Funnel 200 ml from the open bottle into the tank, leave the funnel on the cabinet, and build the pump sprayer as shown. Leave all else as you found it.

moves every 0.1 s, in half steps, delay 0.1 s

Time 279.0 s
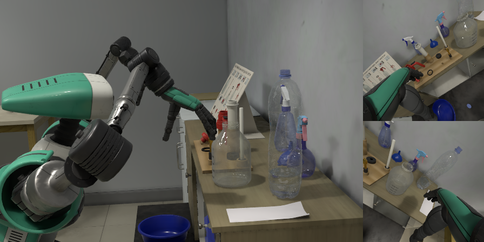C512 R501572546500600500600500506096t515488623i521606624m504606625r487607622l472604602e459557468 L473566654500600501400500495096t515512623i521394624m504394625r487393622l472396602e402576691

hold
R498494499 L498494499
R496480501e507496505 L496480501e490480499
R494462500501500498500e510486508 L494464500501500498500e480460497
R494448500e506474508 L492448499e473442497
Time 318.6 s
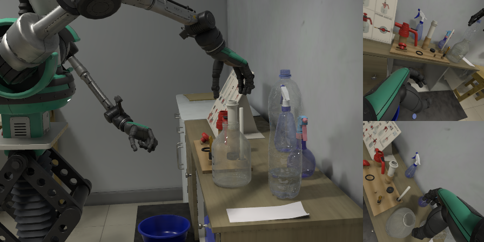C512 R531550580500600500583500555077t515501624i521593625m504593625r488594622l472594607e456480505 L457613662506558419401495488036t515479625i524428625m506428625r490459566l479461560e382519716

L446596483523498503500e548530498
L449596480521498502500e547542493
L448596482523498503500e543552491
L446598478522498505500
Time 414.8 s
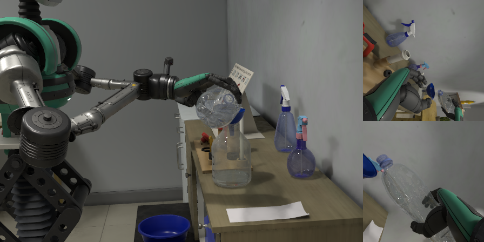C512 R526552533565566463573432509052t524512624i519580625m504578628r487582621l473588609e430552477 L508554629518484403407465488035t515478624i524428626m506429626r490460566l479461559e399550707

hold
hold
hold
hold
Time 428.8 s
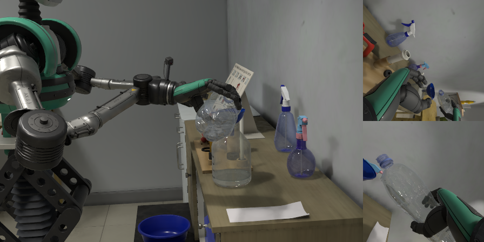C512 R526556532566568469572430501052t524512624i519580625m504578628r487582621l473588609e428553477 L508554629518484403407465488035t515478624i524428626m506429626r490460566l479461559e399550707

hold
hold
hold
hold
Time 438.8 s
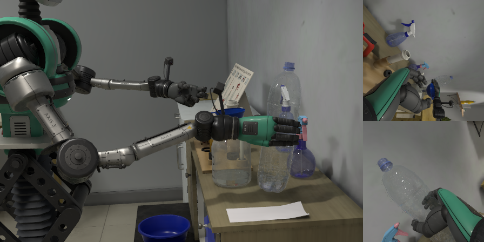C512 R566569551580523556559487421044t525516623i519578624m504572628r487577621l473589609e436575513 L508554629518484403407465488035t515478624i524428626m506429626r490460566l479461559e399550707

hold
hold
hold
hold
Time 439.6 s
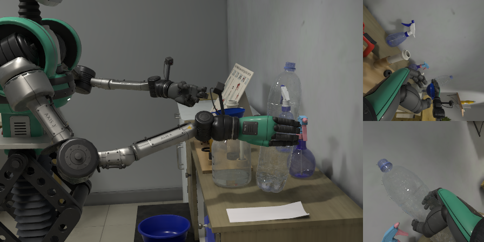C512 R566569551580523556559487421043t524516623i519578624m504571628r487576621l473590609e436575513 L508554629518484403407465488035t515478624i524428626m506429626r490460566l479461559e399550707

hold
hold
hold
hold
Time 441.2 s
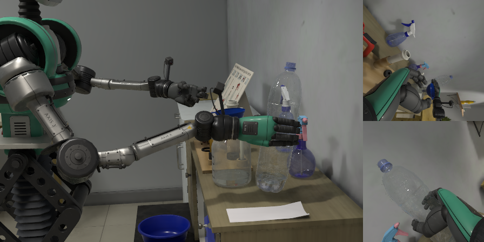C512 R566569551580523556559487421043t524516623i519578624m504571628r487576621l473590609e436575513 L508554629518484403407465488035t515478624i524428626m506429626r490460566l479461559e399550707

hold
hold
hold
hold
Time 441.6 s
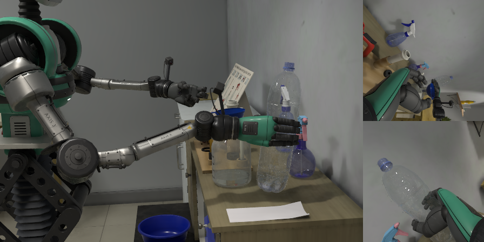C512 R566569551580523556559487421043t524516623i519578624m504571627r487576621l473590609e436576513 L508554629518484403407465488035t515478624i524428626m506429626r490460566l479461559e399550707

hold
hold
hold
hold
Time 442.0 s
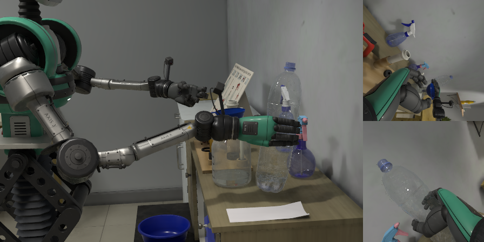C512 R566569551580523556559487421043t524516623i519578624m504570627r487576621l473590609e436575513 L508554629518484403407465488035t515478624i524428626m506429626r490460566l479461559e399550707

hold
hold
hold
hold
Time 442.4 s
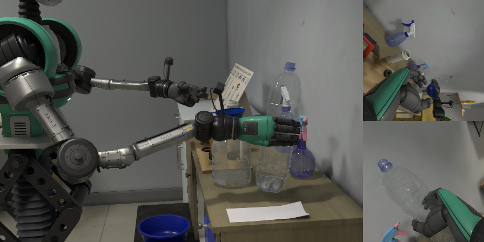C512 R566569551580523556559487421043t524516623i519578624m504570627r487576621l473590609e436575513 L508554629518484403407465488035t515478624i524428626m506429626r490460566l479461559e399550707

hold
hold
hold
R500500500
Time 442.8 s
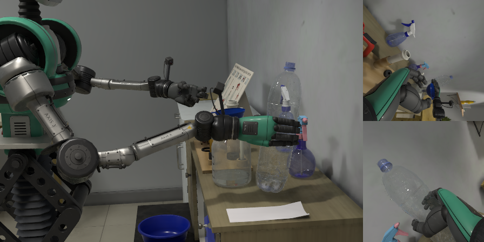C512 R566569551580523556559487421043t524516623i519578624m504570627r487576621l473590609e436576513 L508554629518484403407465488035t515478624i524428626m506429626r490460566l479461559e399550707

hold
hold
hold
hold
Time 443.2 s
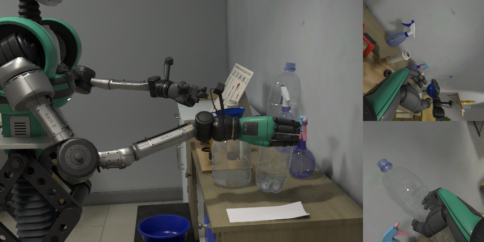C512 R566569551580523556559487421043t524516623i519578624m504570627r487576621l473590609e436576513 L508554629518484403407465488035t515478624i524428626m506429626r490460566l479461559e399550707

hold
hold
Rt499540489m501482493r501496499l501497501
hold
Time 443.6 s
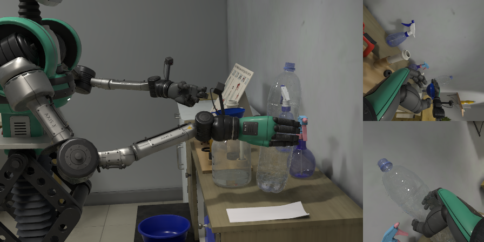C512 R566569551580523556559487421043t524516623i519578624m504570627r487576621l473590609e436576513 L508554629518484403407465488035t515478624i524428626m506429626r490460566l479461559e399550707

hold
hold
hold
hold
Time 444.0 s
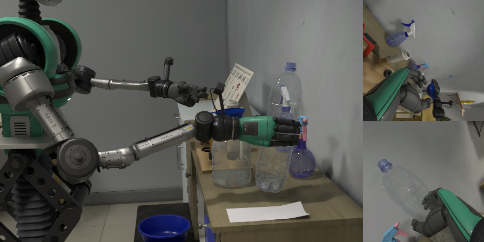C512 R566569551580523556559487421042t525516623i519578624m504570627r488575621l473590609e436576513 L508554629518484403407465488035t515478624i524428626m506429626r490460566l479461559e399550707

hold
hold
hold
hold
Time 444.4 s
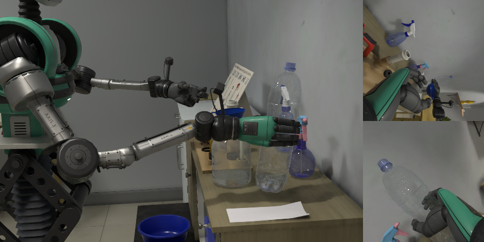C512 R566569551580523556559487421042t525516623i519578624m504570627r488576621l473590609e436576513 L508554629518484403407465488035t515478624i524428626m506429626r490460566l479461559e399550707

hold
hold
hold
hold
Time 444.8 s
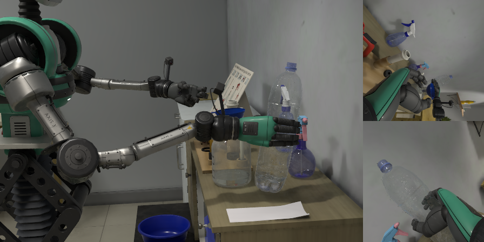C512 R566569551580523556559487421042t525516623i519578624m504570627r488576621l473590609e436576513 L508554629518484403407465488035t515478624i524428626m506429626r490460566l479461559e399550707

hold
hold
hold
hold
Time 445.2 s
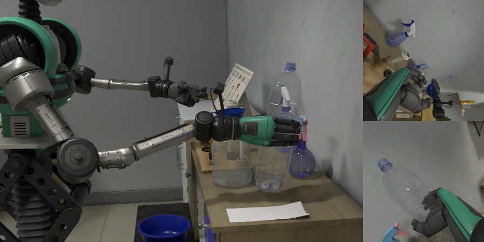C512 R566569551580523556559487421042t525517623i519578624m504570627r488575621l473590609e436576513 L508554629518484403407465488035t515478624i524428626m506429626r490460566l479461559e399550707

hold
hold
hold
hold
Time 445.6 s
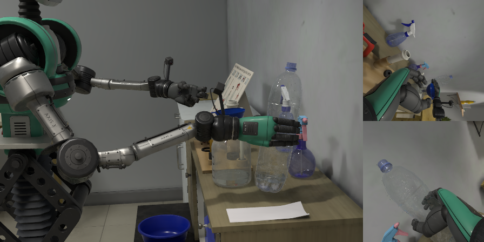C512 R566569551580523556559487421042t525517623i519578624m504570627r488575621l473590609e436576513 L508554629518484403407465488035t515478624i524428626m506429626r490460566l479461559e399550707

hold
hold
hold
hold
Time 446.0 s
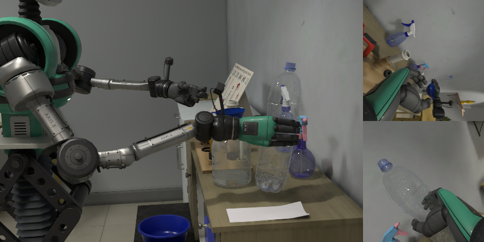C512 R566569551580523556559487421042t525517623i519578624m504569627r488575621l473590609e436576513 L508554629518484403407465488035t515478624i524428626m506429626r490460566l479461559e399550707

hold
hold
hold
hold
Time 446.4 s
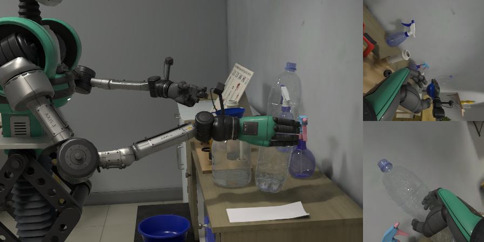C512 R566569551580523556559487421042t525517623i519578624m504569627r488575621l473590609e436576513 L508554629518484403407465488035t515478624i524428626m506429626r490460566l479461559e399550707

hold
hold
hold
hold
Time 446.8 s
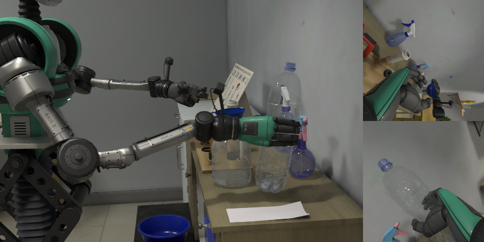C512 R566569551580523556559487421042t525517623i519578624m504569627r488575621l473590609e436576513 L508554629518484403407465488035t515478624i524428626m506429626r490460566l479461559e399550707

hold
hold
hold
hold
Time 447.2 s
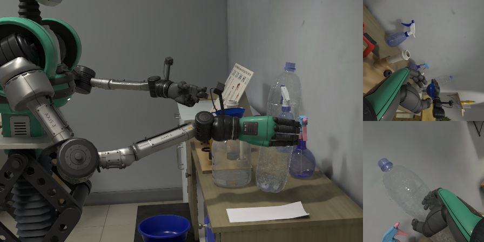C512 R566569551580523556559487421041t525517623i519578624m504569627r488575621l473590609e436576513 L508554629518484403407465488035t515478624i524428626m506429626r490460566l479461559e399550707

hold
hold
hold
hold
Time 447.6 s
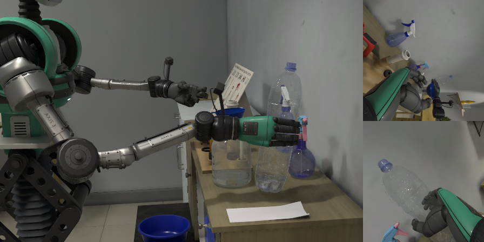C512 R566569551580523556559487421041t525517623i519578624m504569627r488575621l473590609e436576513 L508554629518484403407465488035t515478624i524428626m506429626r490460566l479461559e399550707

R500502500504500494500
R498508502506500488500
R498516502506500486500
R498516504506500488500
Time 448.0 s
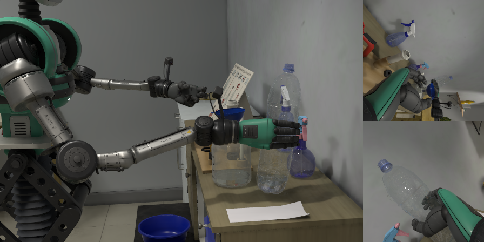C512 R566570551581518556559486420041t525517623i519578624m504569627r488575621l473590609e435577516 L508554629518484403407465488035t515478624i524428626m506429626r490460566l479461559e399550707

R498516502e491510524
R498514502502500498500t499530493i501487499m500487495r500497500l501498501e496504510
R500508500t499510499i500496500m500496499r500499500l500499500
R500504500t500499500i500501500m500501500r500501500l500501500
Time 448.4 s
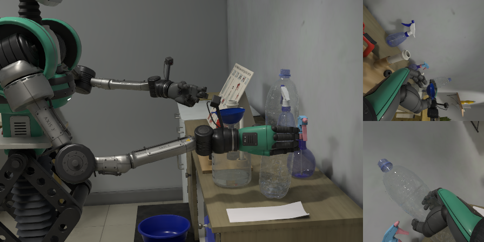C512 R566573552581512557558486420042t525517623i519578624m504569627r488575621l474590609e432580521 L508554629518484403407465488035t515478624i524428626m506429626r490460566l479461559e399550707

Rt499499500i500501500r500502500
Rt499500500i500501500m500502499r500503500l500503499
R500502500t499501500i500501500m500502499r500503500
Rt497498501i500505501m500506499r500506500l500504498
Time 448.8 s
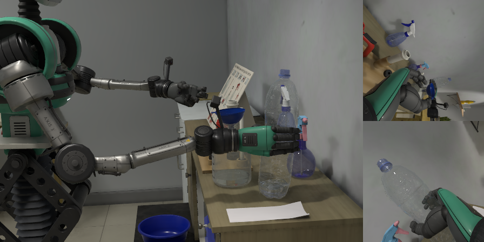C512 R566573552581512557558486420050t527511623i519581624m504572627r488577621l474592608e432580521 L508554629518484403407465488035t515478624i524428626m506429626r490460566l479461559e399550707

Rt492491501i501512501m500513498r500511500l499508496
Rt488484501i502519500m500523497r500515501l499513494
Rt487479499i503522499m500522499r500513501l498513493
Rt490479496i503517498m500521500r500517500l498509495
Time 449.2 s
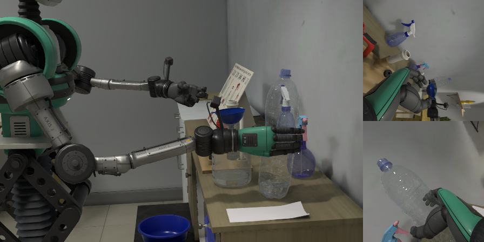C512 R566574552581512557558486420079t518499624i520597625m504589625r488591622l473600605e432580521 L508554629518484403407465488035t515478624i524428626m506429626r490460566l479461559e399550707

Rt496488497i501506499m500513500r500511500l499504498
Rt499495498r500509500l499501499
Rt501500500r500505500
Rt502503501i499499500
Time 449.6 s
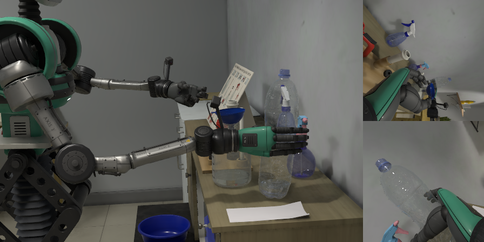C512 R566574552581512557558486420096t512483621i522607624m504606625r488605622l472604602e432580521 L508554629518484403407465488035t515478624i524428626m506429626r490460566l479461559e399550707

Rt503504502l500499501
hold
hold
Rt501502501i500499501l500501500
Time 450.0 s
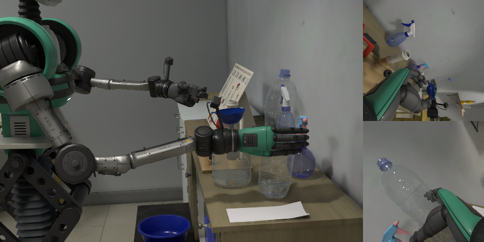C512 R566574552581512557558486420096t515486622i521607623m504606625r488607622l472604603e432580521 L508554629518484403407465488035t515478624i524428626m506429626r490460566l479461559e399550707

hold
Rt500502501
hold
Ri501499500
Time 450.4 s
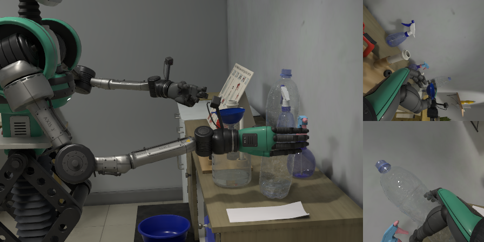C512 R566574552581512557558486420096t515487623i521606624m504606625r488607622l472603603e432580521 L508554629518484403407465488035t515478624i524428626m506429626r490460566l479461559e399550707

hold
Ri501499500
hold
Ri500501500
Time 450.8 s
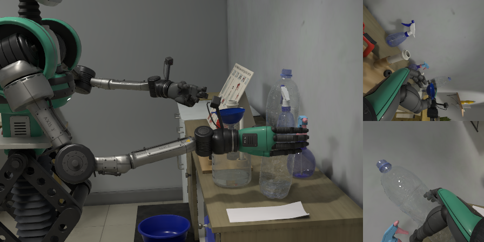C512 R566574552581512557558486420096t515488623i522605624m504606625r488607622l472603603e432580521 L508554629518484403407465488035t515478624i524428626m506429626r490460566l479461559e399550707

Rt500499500
hold
hold
R484496487t500501500
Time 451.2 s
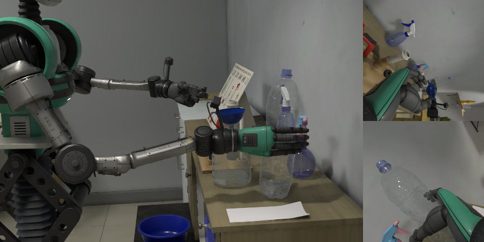C512 R566574552581512557558486420096t515486623i522607624m504606625r488607622l472603603e432580521 L508554629518484403407465488035t515478624i524428626m506429626r490460566l479461559e399550707

R467494477i499498500
R453492470t500502501i499498501
R447490468
R437488462498498500500i500501500e446502438
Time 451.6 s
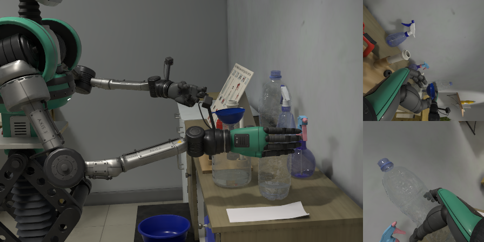C512 R559572547581512557558486420096t515488623i521605624m504606625r488607622l472603603e427581516 L508554629518484403407465488035t515478624i524428626m506429626r490460566l479461559e399550707

R429482464492496502500e441492422
R431474482482492503500t500499500e453474408
R438466506474486507500
R447466522470482509500
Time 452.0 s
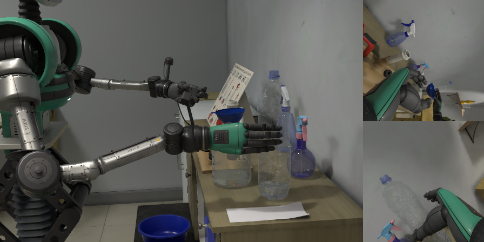C512 R545569541579519558561480423096t515488623i521606624m504606625r488607622l472603603e417579501 L508554629518484403407465488035t515478624i524428626m506429626r490460566l479461559e399550707

R457470527468480511500
R469476529468480511500 L500500500
R475478529468480509500
R479482531468480509500
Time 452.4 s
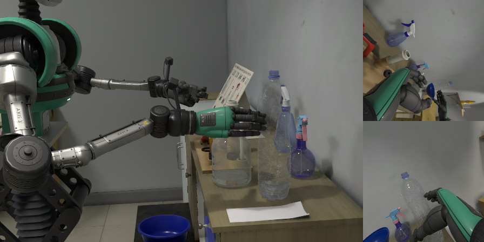C512 R536564547569537562572469438096t515488623i521606624m504606625r488607622l472603603e417567484 L508554629518484403407465488035t515478624i524428626m506429626r490460566l479461559e399550707

R483482531468478511500
R487484532468478511500
R487484530470480511500
R489486530470480511500
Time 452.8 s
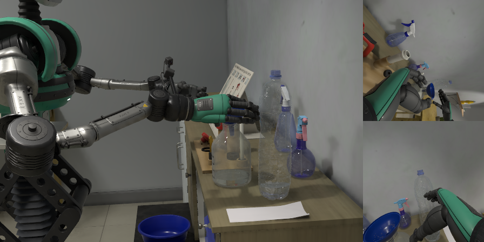C512 R532561553557556560582461458096t515488623i521606624m504606625r488607622l472603603e423556476 L508554629518484403407465488035t515478624i524428626m506429626r490460566l479461559e399550707

R491486532470478509500
R495488532470478509500
R495488532470478511500
R497488532470478511500e542466505
